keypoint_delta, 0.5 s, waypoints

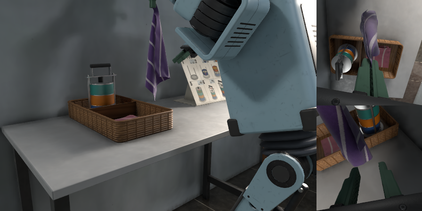R 92 60 1252, -73 60 -33, -41 0 91, 32. L -23 -178 1139, 0 100 0, 54 0 -84, 2. Base. Camera 304, 0 22 98, 100 0 0

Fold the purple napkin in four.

R504503488489499514497499517 L500500500497500504502500496 B500500500
